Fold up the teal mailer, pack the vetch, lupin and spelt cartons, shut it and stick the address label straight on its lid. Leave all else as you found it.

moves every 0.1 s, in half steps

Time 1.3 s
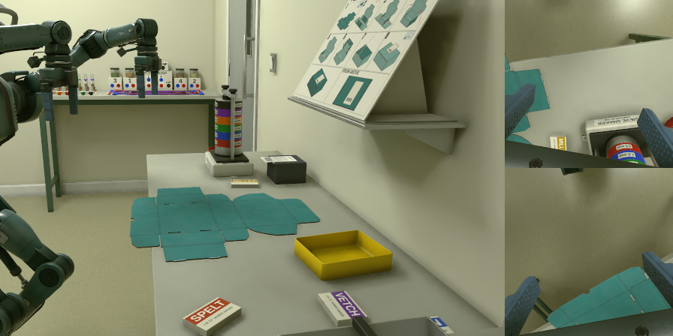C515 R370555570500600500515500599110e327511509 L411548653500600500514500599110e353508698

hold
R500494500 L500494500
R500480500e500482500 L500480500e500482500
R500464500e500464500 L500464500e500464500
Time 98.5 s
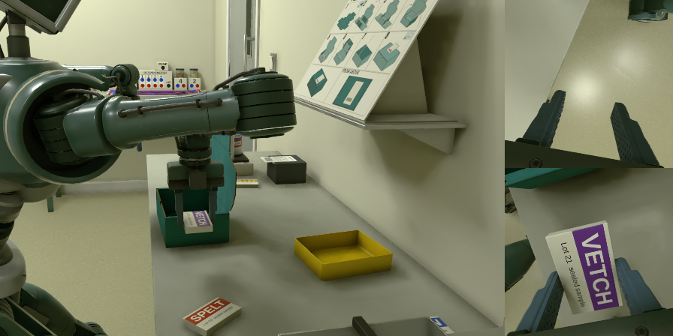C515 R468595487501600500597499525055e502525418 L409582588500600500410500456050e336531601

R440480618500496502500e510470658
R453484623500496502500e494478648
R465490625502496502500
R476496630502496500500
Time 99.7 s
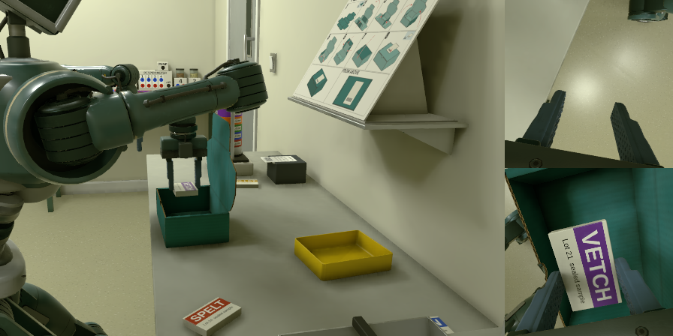C515 R456594537500600500596500528055e493523473 L409582588500600500410500456050e336531601

hold
hold
R500516500
R500536500
R500566500
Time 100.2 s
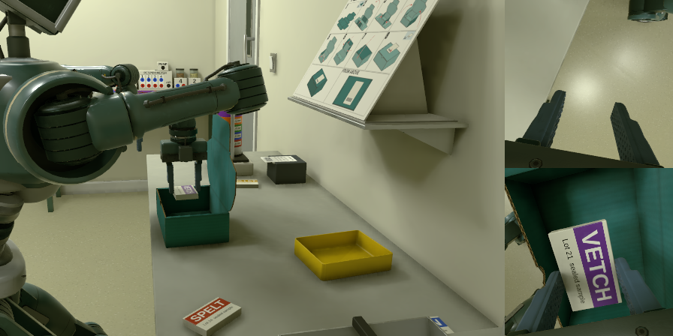C515 R456597537500600500596500528055e493525474 L409582588500600500410500456050e336531601

R502586500
R500592500e499544510
R500584500e496538513
R500556500
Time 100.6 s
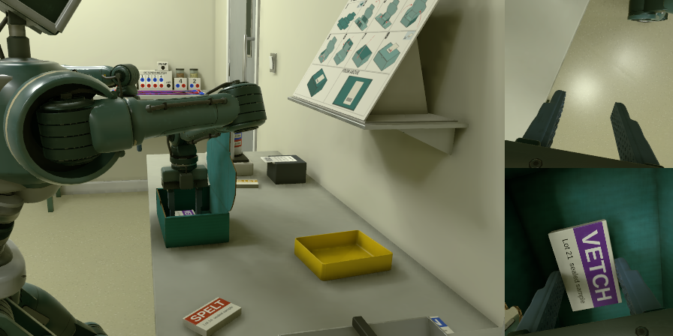C515 R456615537500600500596500528055e493534477 L409582588500600500410500456050e336532601

R500528500500500500517
hold
hold
R500500500
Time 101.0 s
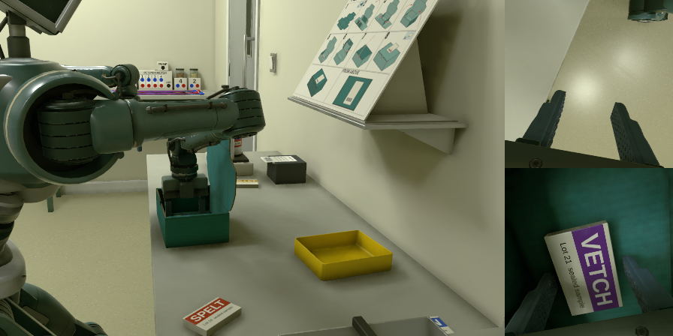C515 R456619537500600500596500528072e492536477 L409582588500600500410500456050e336532601

hold
hold
R500480500
R500456500
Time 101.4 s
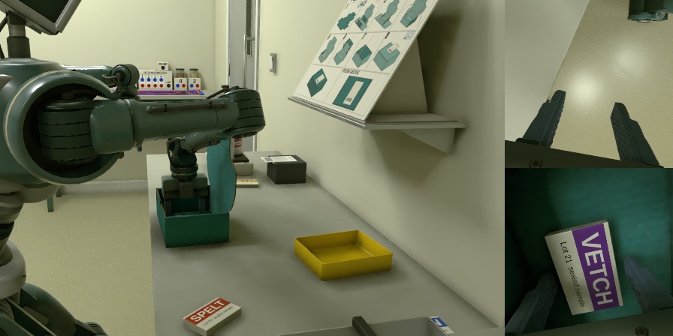C515 R456618537500600500596500528072e493536477 L409582588500600500410500456050e336531601

R500420502
R500398496
R500394472500496500500
R503414441500492502504
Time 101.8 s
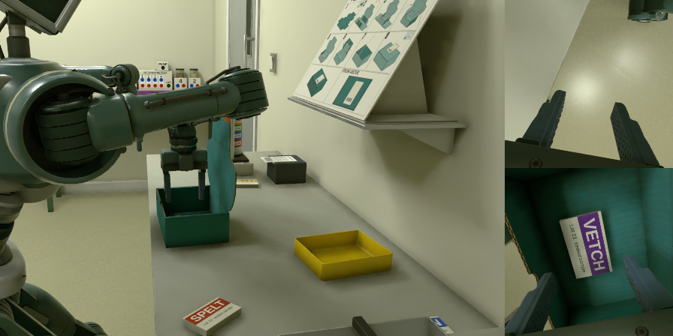C515 R456599535500600500596500529072e494525472 L409582588500600500410500456050e336531601

R507448408500486502500
R508478388500484500507
R513490377498486500500
R519486377498488500504e521486382
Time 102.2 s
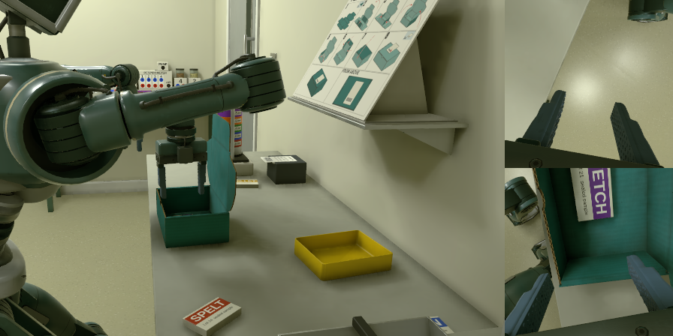C515 R458591513500600501592500538079e501521453 L409582588500600500410500456050e336532601

R531484379498490500500e514490369
R542482382498492500504e504500356
R554486388e491512350
R567492393498500500503e477524348
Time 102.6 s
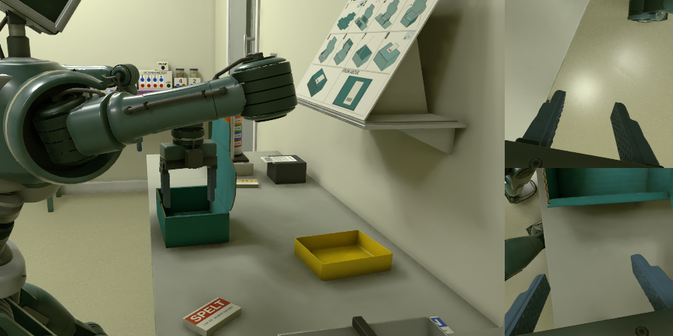C515 R467587489500600501590500544087e502520423 L409582588500600500410500456050e336531601

R579500403498504500500e466534355
R587506408498506500503e455542369
R594512414498508500500e448538388
R599518419498508500503
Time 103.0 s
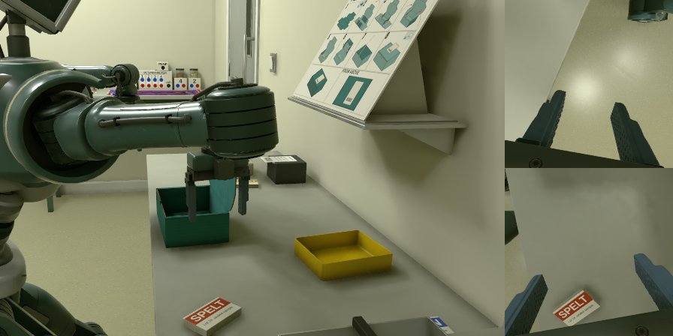C515 R484588470500600501592500540093e493528395 L409582588500600500410500456050e336531601

R601522425498508500500
R604524426498508500500
R604524430498508498500
R609526434498510498505
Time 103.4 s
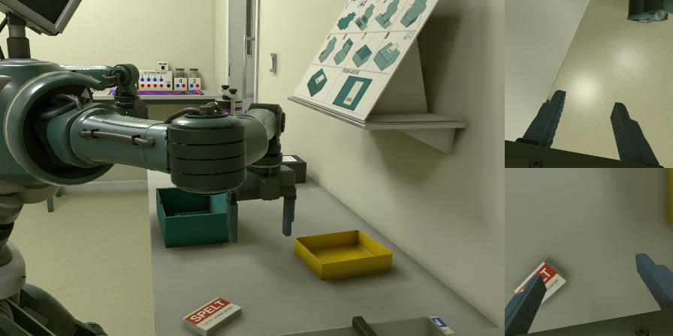C515 R505592456499600500594500535096e485535383 L409582588500600500410500456050e336532601

R611524438500510498500
R612522442500508500500
R614520445500508500500
R615516451498510498505e521488526
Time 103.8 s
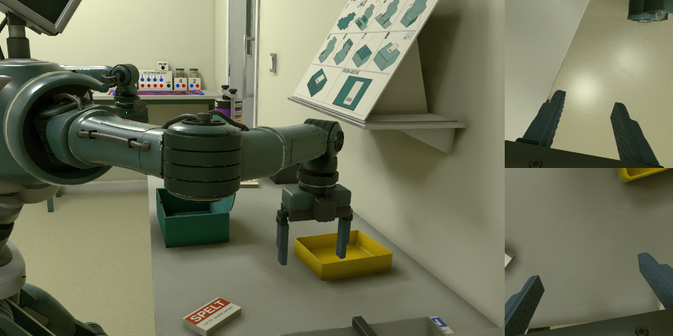C515 R529597444499600501596501529101e484536383 L409582588500600500410500456050e336532601

R617512455498510498500e531486536
R622504460500510498500e538486550
R621496469500508498500e546488565
R614486478500508498503e550490576
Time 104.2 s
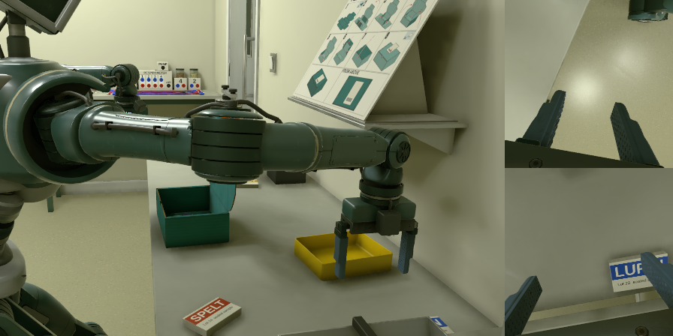C515 R553598435499600501597501522106e492533393 L409582588500600500410500456050e336531601

R589486487500506498500e539492570
R562490492500504498500
R532494496
hold
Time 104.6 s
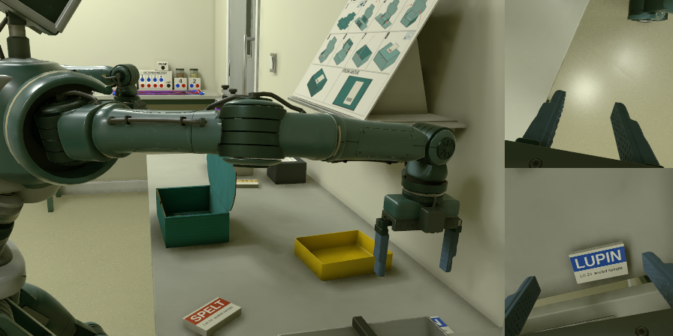C515 R567595433499600501598501519109e498532404 L409582588500600500410500456050e336532601

R502500502
hold
R502502500
R505514489
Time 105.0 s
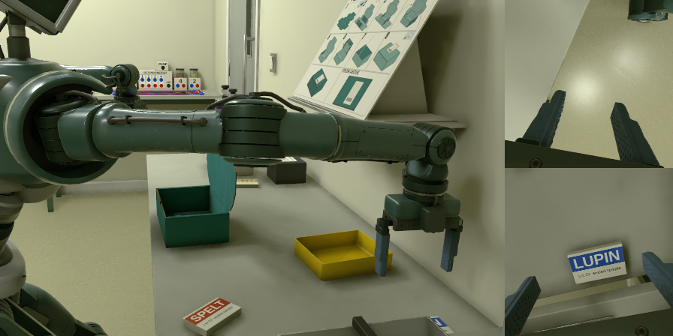C515 R567595433500600501598500519109e498532404 L409582588500600500410500456050e336532601

R507530479
R513556462
R518576453
R514588464498500500500
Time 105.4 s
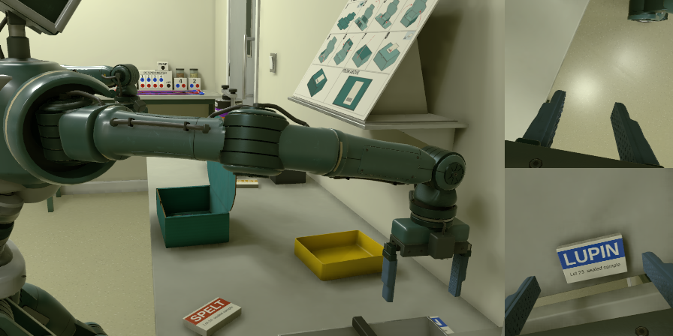C515 R570606427500600501598500519109e499537406 L409582588500600500410500456050e336532601

R508584481
R503558494
R502530498
R500510500
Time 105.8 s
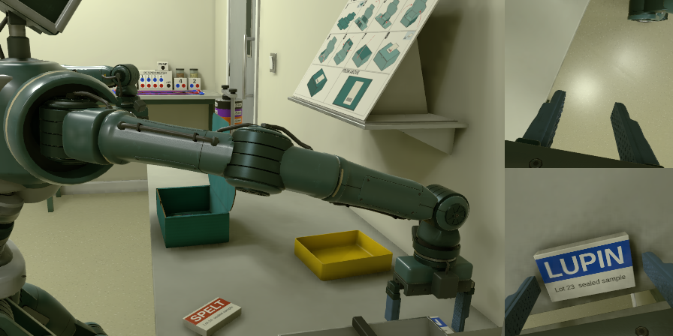C515 R571619424500600500598500519109e500543409 L409582588500600500410500456050e336532601

hold
hold
R500500500500500498497
hold
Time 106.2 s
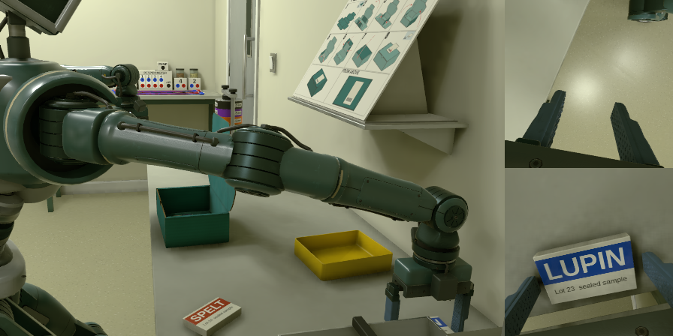C515 R571619424500600500598500519108e500543409 L409582588500600500410500456050e336532601

hold
R500500500500502500497
hold
R500500500500500500497
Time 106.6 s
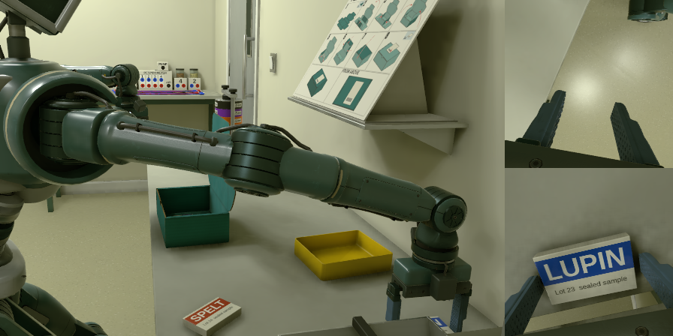C515 R571619424501600500598500518103e500543408 L409582588500600500410500456050e336532601

hold
R500500500500500500497
hold
R500500500500500500497
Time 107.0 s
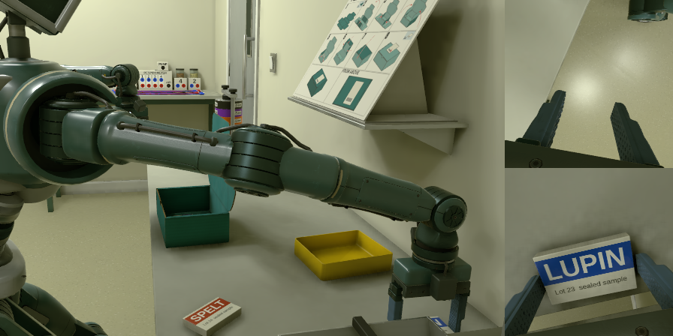C515 R571619424501600500598500519097e500543408 L409582588500600500410500456050e336532601

hold
R500500500500500500497
hold
R500500500500500500497
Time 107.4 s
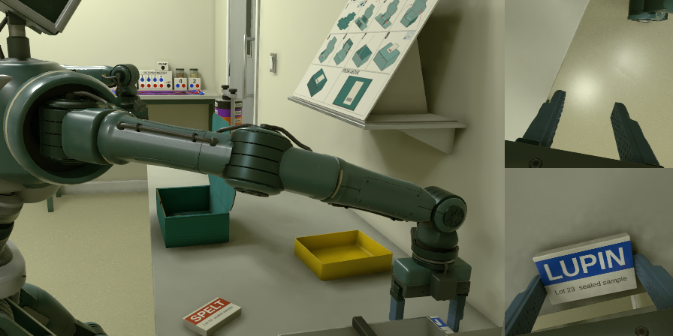C515 R571619424501600500598499519091e500543408 L409582588500600500410500456050e336532601

hold
R500500500500500500497
hold
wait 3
R500478500
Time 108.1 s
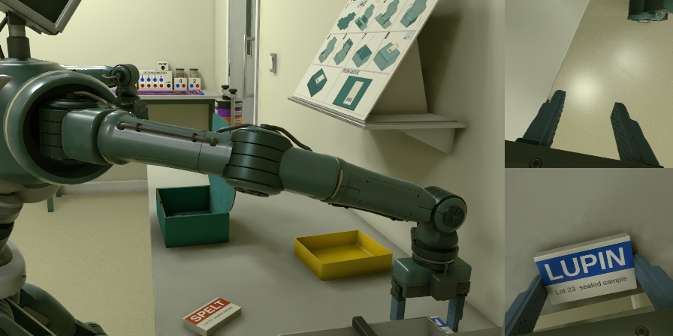C515 R571619424500600500598500519089e500543408 L409582588500600500410500456050e336532601

R500452500
R500418500
R494394503500498502500
R468398516500486502500
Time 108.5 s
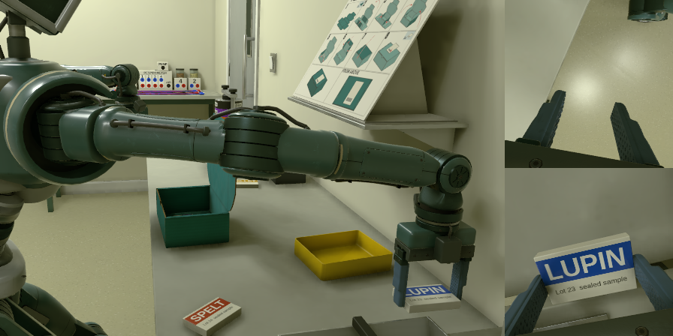C515 R570601425500600500598500520089e499537405 L409582588500600500410500456050e336532601

R435422530500474500500
R409464544500462500500
R392496554500454502500e458500435
R385510561500450502500e463504448
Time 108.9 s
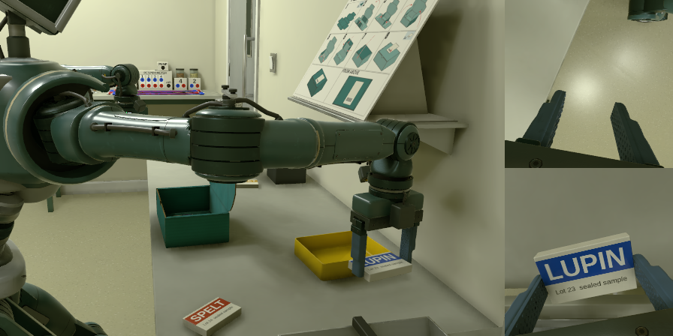C515 R550594434501600499588500547089e491533391 L409582588500600500410500456050e336531601

R387510567500450502500e473504465
R388508571500450502500
R388504573500450502500
R386500571500448502500
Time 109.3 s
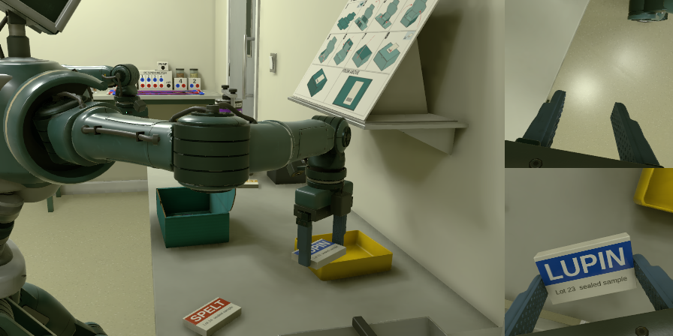C515 R527595448501600499566500575089e486534385 L409582588500600500410500456050e336531601

R386496571500448502500
R386492569500448502500
R385488567500448504500
R385484565500448504500e522478530
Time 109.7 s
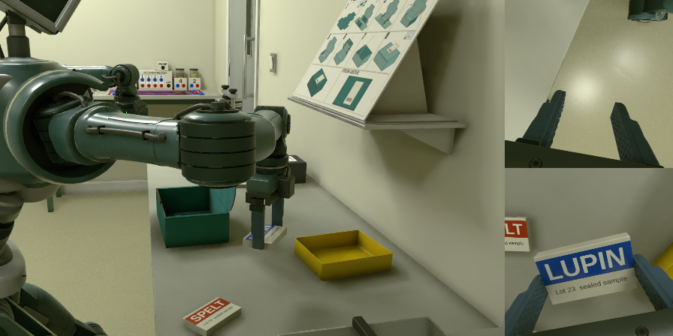C515 R503593461501600499534500594089e488533387 L409582588500600500410500456050e336531601

R385482565500448502500
R385482565500448502500
R386482569500450502500
R390484574500452502500
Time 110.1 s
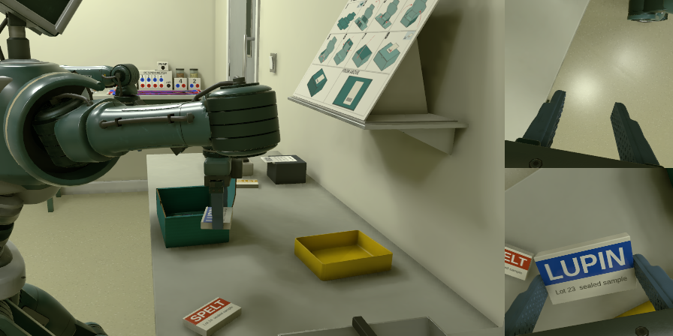C515 R480589475502600500498500600089e495527399 L409582588500600500410500456050e336532601

R395486582500456502500
R405490591500462504500e535462647
R414496602500466504500e522464659
R432502613500474502500
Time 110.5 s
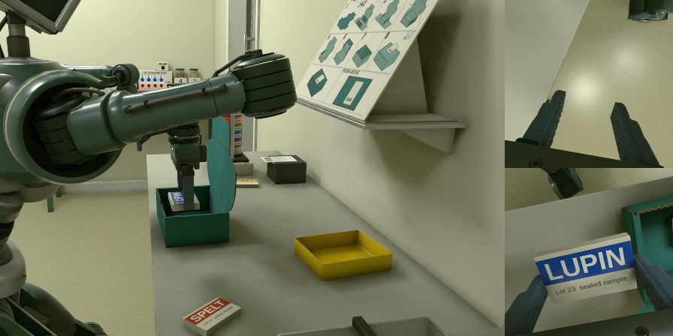C515 R461587493501600499471501596089e502519428 L409582588500600500410500456050e336531601

R449510621500484502500
R470516629
R486520631
R502524629502504502500e473518604
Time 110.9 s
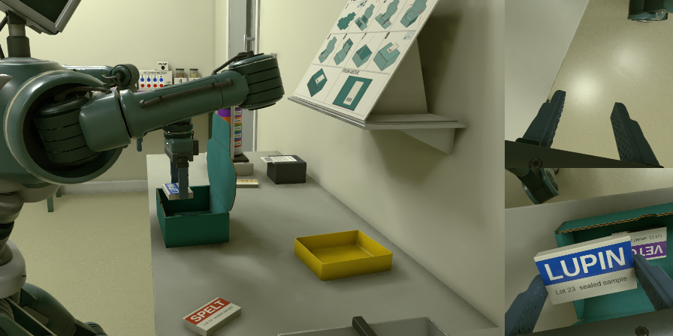C515 R456589516501600499467501594089e499520457 L409582588500600500410500456050e336531601

R512526624502508502500e469520593
R512522597502508500500
R508516565502506500500
R504510534
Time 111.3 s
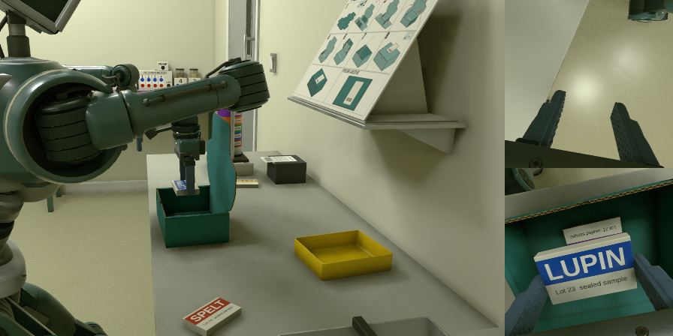C515 R458594537501600500472501596089e494523472 L409582588500600500410500456050e336531601

hold
hold
R500500502
hold
R500502502
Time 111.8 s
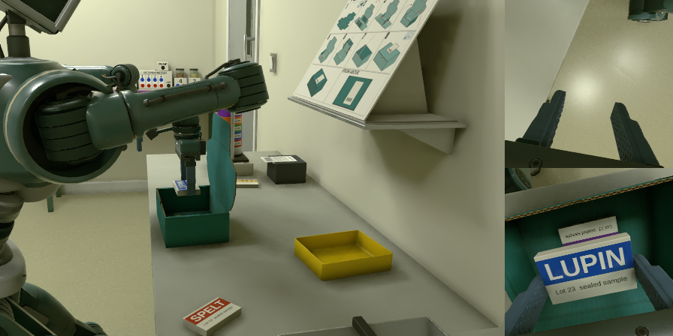C515 R458594538501600500472500596089e493524473 L409582588500600500410500456050e336531601

R500514500
R500530500
R498556500
R500576500
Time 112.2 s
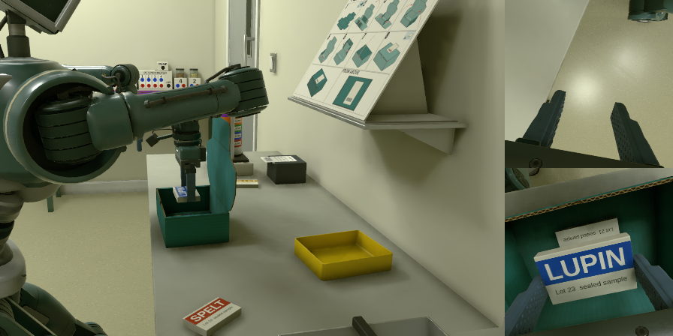C515 R458600538500600500472500596089e494527474 L409582588500600500410500456050e336531601

R500580500
R500568500
R500546500
R500524500500500500517
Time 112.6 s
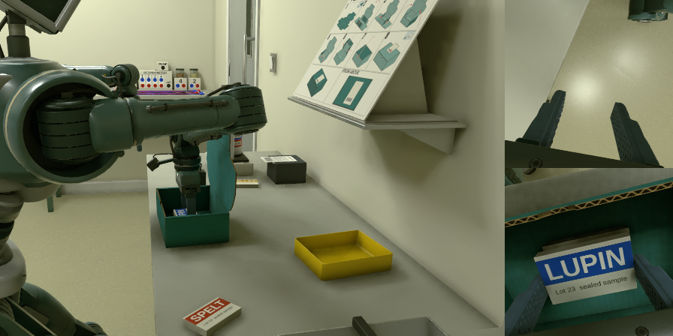C515 R458614538500600500472500596089e493535476 L409582588500600500410500456050e336531601

R500508500
hold
hold
hold
hold
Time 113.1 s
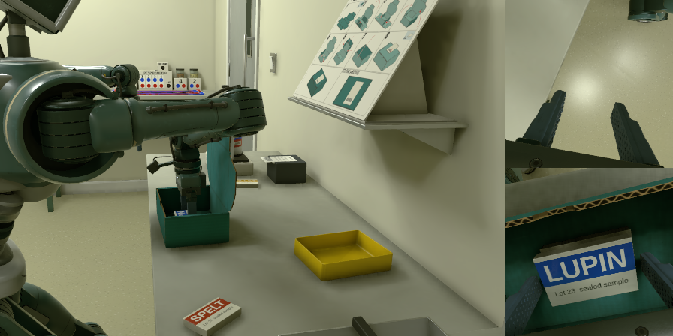C515 R458616538500600500472500596106e493536476 L409582588500600500410500456050e336531601

R500482500
R500460500
R500430500
R498408496500504502500
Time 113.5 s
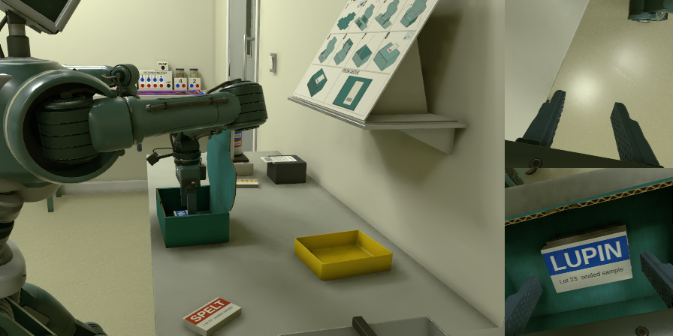C515 R458608538500600500472500596106e494531475 L409582588500600500410500456050e336531601

R484406486500518500500e500442484
R470424470500538500500e498444484
R458448453500560500500e499454480
R455468443500574500500e501462478
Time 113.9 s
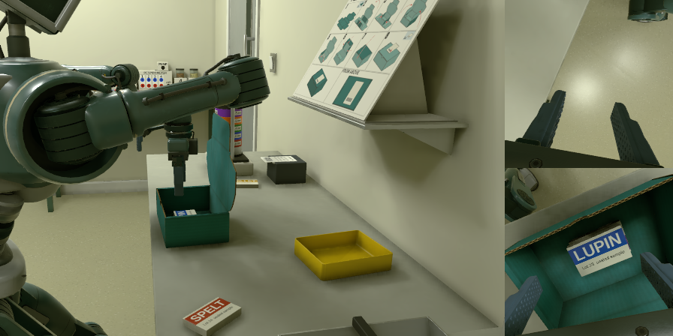C515 R452591532500600500497500600106e494520471 L409582588500600500410500456050e336531601

R455474443500580500500e499464480
R459472449500580502500e498466482
R471476461500562502500e498470484
R483484474500540502500
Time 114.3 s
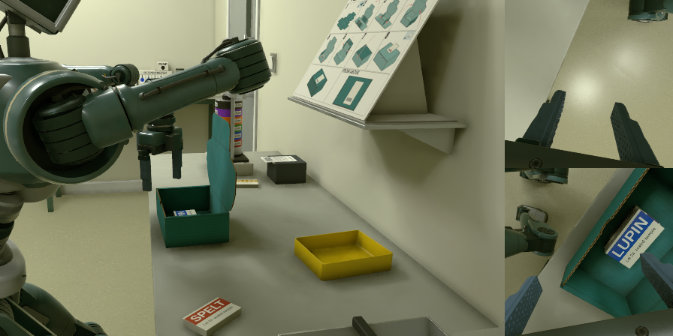C515 R444586521500600500548500588106e494513467 L409582588500600500410500456050e336531601

R492492487498520500500
hold
hold
hold
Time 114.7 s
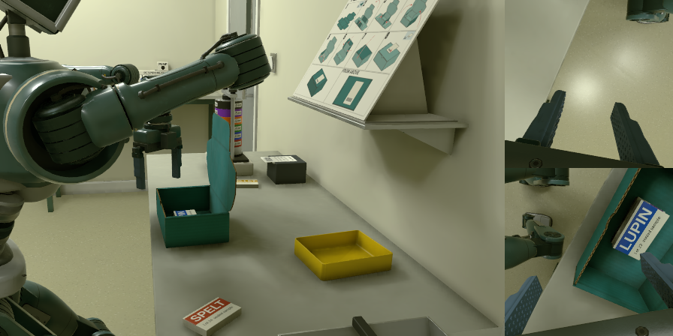C515 R443585519500600499555501583106e493512466 L409582588500600500410500456050e336531601

hold
B499503497
B497508492
B495514485
B493520480
